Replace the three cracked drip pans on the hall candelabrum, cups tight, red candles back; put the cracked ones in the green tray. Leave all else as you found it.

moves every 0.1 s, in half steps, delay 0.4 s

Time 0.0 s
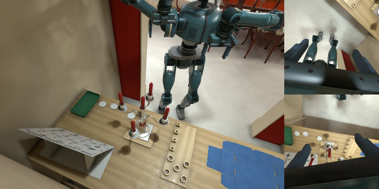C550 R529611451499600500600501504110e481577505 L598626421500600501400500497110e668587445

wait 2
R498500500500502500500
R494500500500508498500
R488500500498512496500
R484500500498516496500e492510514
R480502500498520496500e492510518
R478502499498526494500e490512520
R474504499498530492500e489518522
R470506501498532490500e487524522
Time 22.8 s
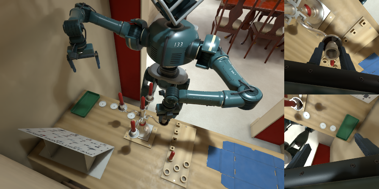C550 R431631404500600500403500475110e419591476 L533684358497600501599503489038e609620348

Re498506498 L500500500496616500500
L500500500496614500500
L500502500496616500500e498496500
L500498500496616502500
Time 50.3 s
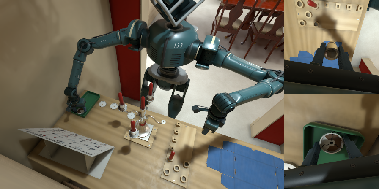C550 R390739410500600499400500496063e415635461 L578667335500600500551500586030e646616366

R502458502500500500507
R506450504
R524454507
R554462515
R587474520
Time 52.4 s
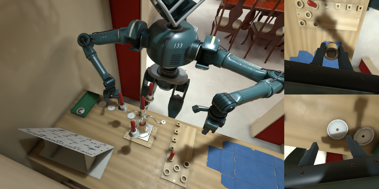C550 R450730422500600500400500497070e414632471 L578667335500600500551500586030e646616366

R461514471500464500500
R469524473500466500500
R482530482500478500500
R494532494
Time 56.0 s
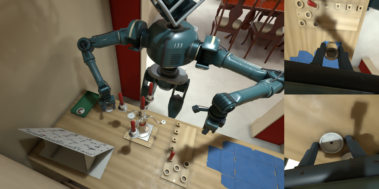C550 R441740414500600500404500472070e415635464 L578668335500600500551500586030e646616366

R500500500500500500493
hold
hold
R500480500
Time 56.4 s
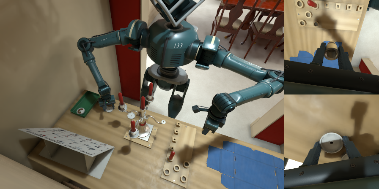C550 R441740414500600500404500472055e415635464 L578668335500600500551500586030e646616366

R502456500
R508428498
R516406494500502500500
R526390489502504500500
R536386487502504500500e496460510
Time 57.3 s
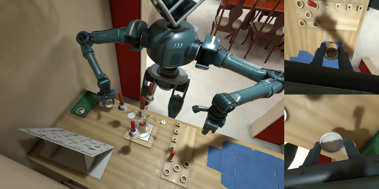C550 R445717413500600500404500473055e413626471 L578668335500600500551500586030e646616366

R564396478502506500500e509460446
R569396476500506502500e512456436
R575402474500506500500e520450425
R579408472502506500500e528442419
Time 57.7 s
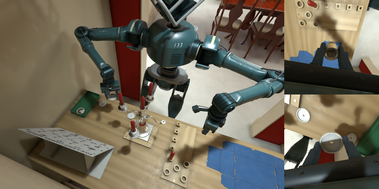C550 R456693410500600500403500477055e413618467 L578667335500600500551500586030e646616366

R585414470502506500500
R591418466500506500500
R595428462500508500500
R597438460502508500500
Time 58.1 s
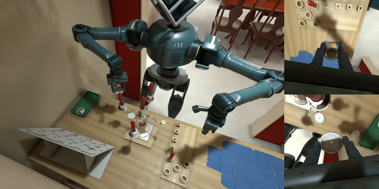C550 R471672405499600500402499481055e417607452 L578667335500600500551500586030e646616366

R603450454500506500500
R607462447500506500500e588458414
R607482441500506500500
R604500435500506500500
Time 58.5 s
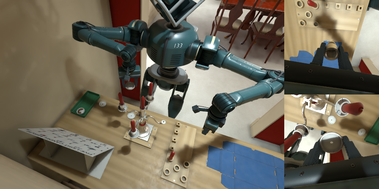C550 R490655397498600501401498486055e429596433 L578667335500600500551500586030e646616366

R596526430498506500500
R584548426
R568574428498504500500
R550592435498504500500
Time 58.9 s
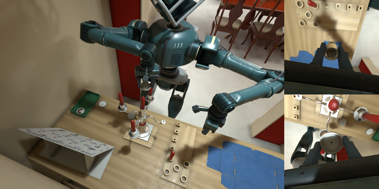C550 R512649386497600502400497491055e449590415 L578667335500600500551500586030e646616366

R531604447498504500500
R517608460498504498500
R505588476
R498562490
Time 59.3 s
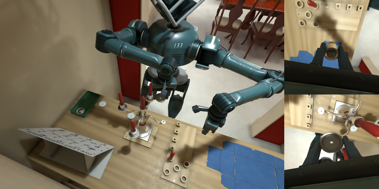C550 R529660371497600502400497494055e466598403 L578668335500600500551500586030e646616366

R496534496
hold
hold
hold
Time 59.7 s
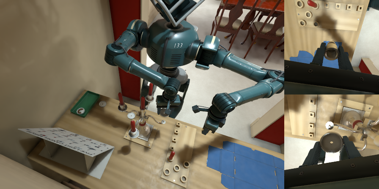C550 R533679364497600502400497497055e471608398 L578668335500600500551500586030e646616366

R498500498
R500502494500500502500
R500502490
R500502490
R500502490
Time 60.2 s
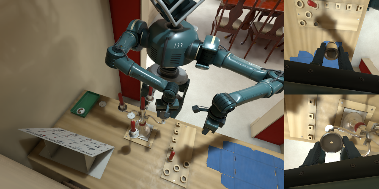C550 R533682364497600502400497496055e471609398 L578668335500600500551500586030e646616366

R500502490
R500502490
R500502490
R502502492
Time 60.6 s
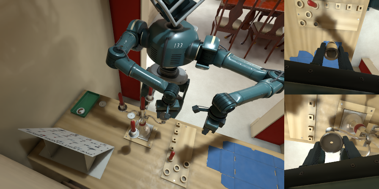C550 R532682362497600502400497497055e472610398 L578668335500600500551500586030e646616366

R502502490
R500502490
R500502490
R500504492
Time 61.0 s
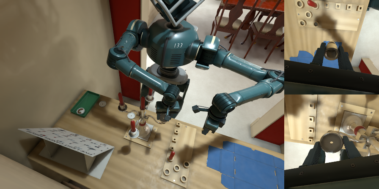C550 R532683360497600502400497497055e473610398 L578668335500600500551500586030e646616366

R500508496
R500512500
R500512500
R500510500
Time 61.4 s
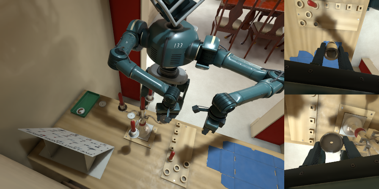C550 R533683358497600502400497496055e474611397 L578668335500600500551500586030e646616366

R500510500
R500512500
R500512500
R500510500
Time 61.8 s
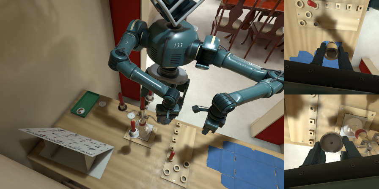C550 R532686358497600502400497497055e474612397 L578668335500600500551500586030e646616366

hold
hold
hold
R500500502500500500511
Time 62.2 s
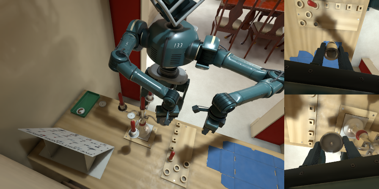C550 R532688358497600502400497497055e474614397 L578668335500600500551500586030e646616366

hold
hold
hold
R500492498
R500478498
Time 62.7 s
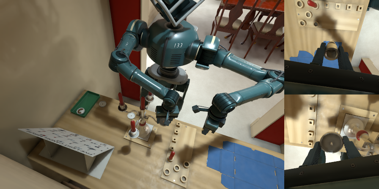C550 R533688358497600502400497496063e474614397 L578668335500600500551500586030e646616366

R496464498500502500500
R486456496500504500500
R462446489500512500500
R432440482498520500500
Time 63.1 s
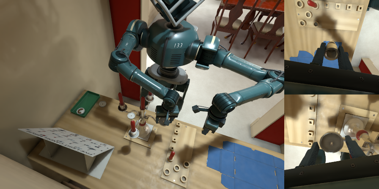C550 R532687358497600502400497497066e474613397 L578668335500600500551500586030e646616366

R408438480498526498500 L492502504
R396438482498530498500 L476504511
R392442491500534500500 L454510521500502500500
R390446499500538500500e435464546 L433518532500504500500
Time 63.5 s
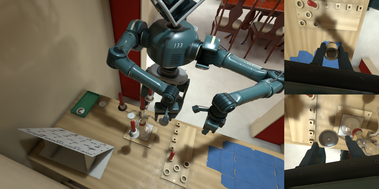C550 R527677356497600502400497503066e468607399 L578668335500600500551500586030e646616366

R388450513500540498500 L417522540500506502500
R389454525498540498500 L407522546500508504500
R393462541500538500500 L403522548500508504500
R399468558500536500500 L403522550502508504500e419498460
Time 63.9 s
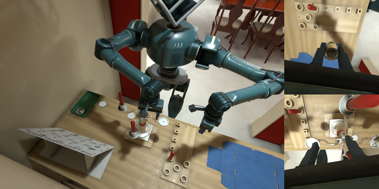C550 R505664353498600501403498525066e453600408 L571669338500600501552500586030e641616362

R410476574500534500500 L407522548502508504500e413500464
R424484586500530500500 L413522546e415504470
R444492579500520500500 L429520540500504502500e429504480
R463498563502514500500 L449518531
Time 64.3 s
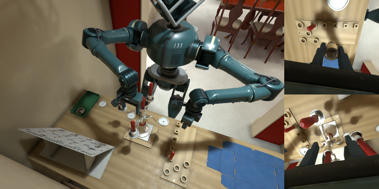C550 R482655360499600500414499552066e437595423 L552674348498600501556500583030e626616353

R483500538e481500534 L472508517500502502500
R494498516502502500500 L490504506
R500502504
hold
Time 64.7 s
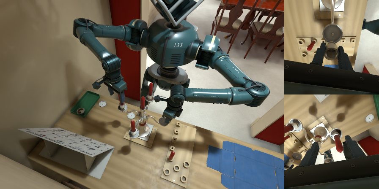C550 R468653376500600499426500567066e426596440 L535679357497600501559501581030e610617348

hold
L500500498
L500506498
L500510498
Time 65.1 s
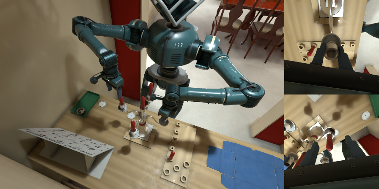C550 R467653380500600500427500568066e425595442 L533680358496600502560501580030e609616348

L502510500
L502508500
L500506502
hold
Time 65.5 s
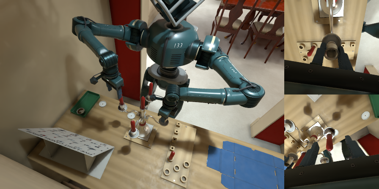C550 R467653380500600500427500568066e425595442 L533681358496600502560501580030e609617348

L496504502
L496504500
L498504498
L502504498
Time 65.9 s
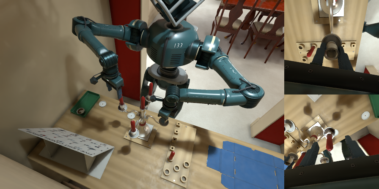C550 R467652380500600500427500568066e425595441 L533682358496600501560501580030e609617348

L502506500
L500504502
hold
hold
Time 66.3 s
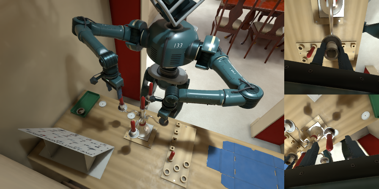C550 R467653380500600500427500568066e425595442 L533683358496600502560501580030e609618348

L500502500
hold
L500502500498526500500
L500502500496570500500
L500502500496604500500
L500502500496616500500
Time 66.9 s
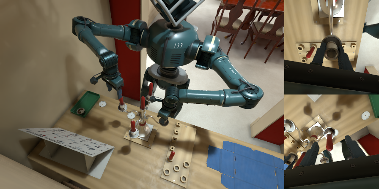C550 R467653380500600500427500568066e425595441 L533683358496600502560501580030e609618348

L500502500496618500500
L500502500496620500500
L500502500496618500500
L500502500494618500500
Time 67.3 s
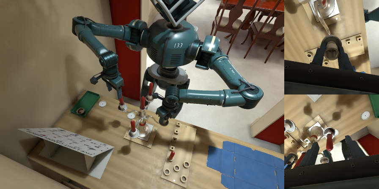C550 R467653380500600500427500568066e425595441 L533683358496600502592503539030e609619348

L498502500494618500500e496496500
Re500500502 L498502500496618500500
L498502500496618500500
L498502502496620500500
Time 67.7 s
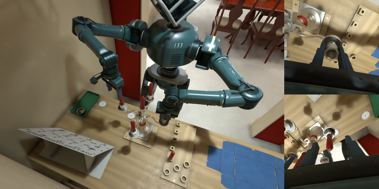C550 R467653380500600500427500568066e425595441 L533683358496600502590504457030e609619348

L498504502496618502500
L498504502496618502500
L498502502496618500500
L498502502496618500500e494494500
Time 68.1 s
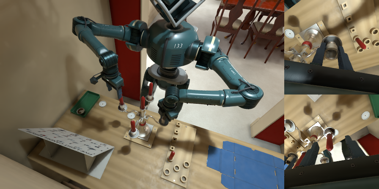C550 R467652380500600500427500568066e425595442 L533683358497600501527502404030e609618348

L496502500496618500500
L496502500496618500500
L498502502496618500500
L498502502496616502500
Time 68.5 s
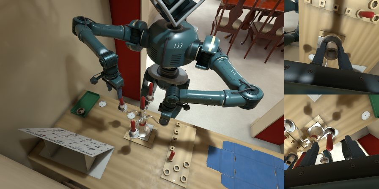C550 R467653380500600500427500568066e425595442 L533683358496600501446499416030e609619348

L498502502496618502500e498498500
L498502502496618500500
L498502500496618500500
L498502500496618500500
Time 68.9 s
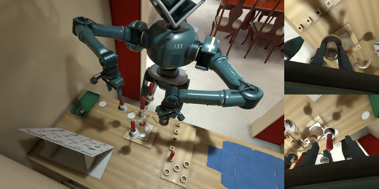C550 R467652380500600500427500568066e425595442 L533683358496600501401497485030e609619348

L500502500496618500500
L500502500496618500500e498494500
L500502500496592500510
L500502500498548500508
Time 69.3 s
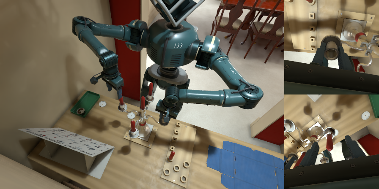C550 R467653380500600500427500568066e425595442 L533683358496600501423496564030e609619348

L500502500500488500500
L500500500502428498500
L500498500504392498500
L500498500504380500500
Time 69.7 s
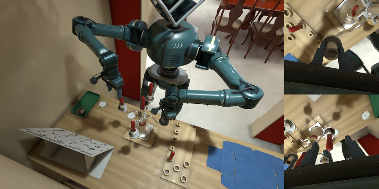C550 R467653380500600500427500568066e425595442 L533684358496600501486498599040e609618348

L500500500504380500500e504498500
L500502500506380500500
L500500500506380500500
L500500500504380498500e498496500
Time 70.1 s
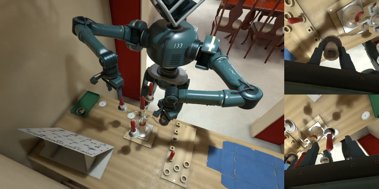C550 R467653380500600500427500568066e425595442 L533684358496600501437497578038e609619348

L500500500504380498500
L500500500504380500500
L500498500504380500500
L500500500504380500500
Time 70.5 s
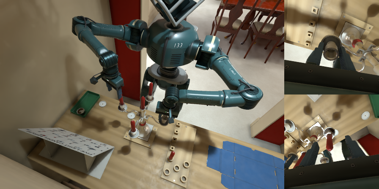C550 R467653380500600500427500568066e425595442 L533684358496600502400496503038e609619348

L500500500504380500500e498496500
L500502500506382500500
L500500500504380500500
L500502500504380498500
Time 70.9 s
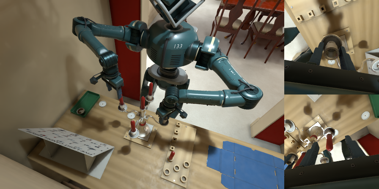C550 R467652380500600500427500568066e425595442 L533683358496600501433498425038e609619348

L500500500504380498500e496494500
L500500500506382500500
L500498500504380500500
L500498500504380500500
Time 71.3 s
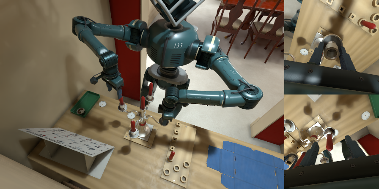C550 R467653380500600500427500568066e425594442 L533684358496600501513502401038e609619348

L500500500504380498500
L500502500504382498500
L500502500504380498500e500496498
L500500500504380500500
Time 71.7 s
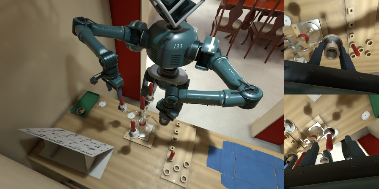C550 R467652380500600500427500568066e425595442 L533684358496600501584504446038e609619348

L500500500504380500500
L502502500506380500500e500502502
L500498498504406500483
L500498500502452500500
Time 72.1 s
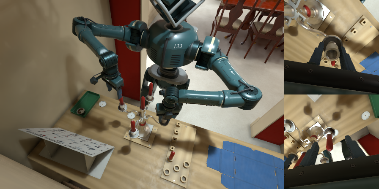C550 R467652380500600500427500568066e425593441 L533683358497600501596503528038e609619348

L500498500500486500500
L500500500500498500500
hold
hold
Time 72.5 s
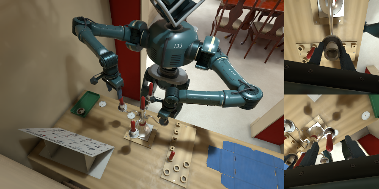C550 R467653380500600500427500568066e425595442 L533684358496600501552501585031e609619348

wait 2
L500500500498548500500
L500500500496596500500
L500500500496618500500
L500500500496620500500e496494500
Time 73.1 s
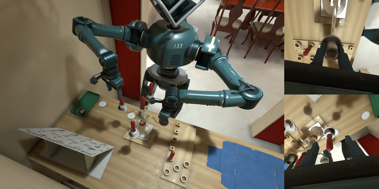C550 R467653380500600500427500568066e425595442 L533684358496600502550501586030e609619348

L500500500494620500500
L500500500494620502500
L500500502496620502500
L500500500496620502500
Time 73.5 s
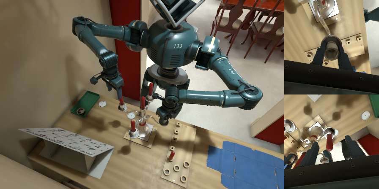C550 R467653380500600500427500568066e425595442 L533684358496600502592503539030e609619348

L500500500496620500500e500496498
L500500500496620500500
L500500500496620502500
L500502502498620502500
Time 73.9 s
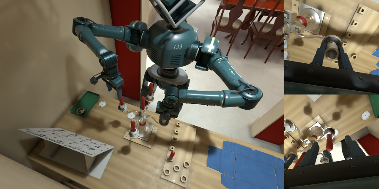C550 R467653380500600500427500568066e425595442 L533684358496600501589504454030e609620348

L498500500496620502500
L498500500496620502500e502494500
L500500500496620502500
L500500500496618500500
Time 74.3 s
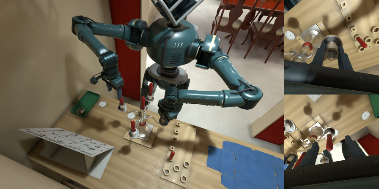C550 R467653380500600500427500568066e425594441 L533684358496600501523502403030e609619348

L500500500496620500500
L500500500496620500500
L500500500496622502500
L500500500496620502500
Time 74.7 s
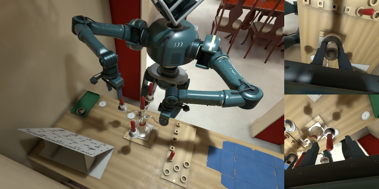C550 R467653380500600500427500568066e425594441 L533684358496600501441499419030e609619348

L500500500496618500500
L500500500496620500500e498492500
L500500500496620502500
L500500500496620502500
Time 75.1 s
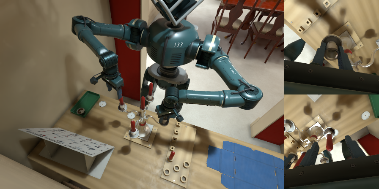C550 R467653380500600500427500568066e425594441 L533684358496600502400496493030e609619348

L498498500494620500500
L498500500496612502510
L500500500498574502508
L500500500500522502500
